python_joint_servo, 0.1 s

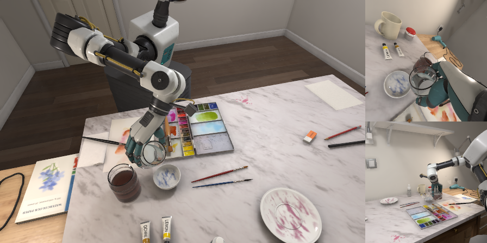R joints 13 128 99 -94 91 -60, 449 -513 84, 3 -11 -99, -28 -95 9, 69, tips 15 6 125, 21 90 125, 4 91 125, -13 87 122, -27 85 110. Torso joints 72. Camera 747 -755 577, -41 58 -70, 84 54 -5
arm.servo_j([0.221, 2.227, 1.724, -1.635, 1.596, -1.049])
arm.gripper.move(0.069)
arm.move_thumb(0.015, 0.006, 0.125)
arm.move_index(0.021, 0.090, 0.125)
arm.move_middle(0.004, 0.091, 0.125)
arm.move_ring(-0.013, 0.087, 0.122)
arm.move_little(-0.027, 0.085, 0.110)
torso.move(0.072)

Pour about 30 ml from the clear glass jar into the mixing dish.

arm.servo_j([0.221, 2.230, 1.725, -1.632, 1.596, -1.047])
arm.gripper.move(0.054)
arm.move_thumb(0.017, 0.049, 0.115)
arm.move_index(0.020, 0.065, 0.123)
arm.move_middle(0.004, 0.077, 0.124)
arm.move_ring(-0.012, 0.080, 0.121)
arm.move_little(-0.027, 0.087, 0.110)
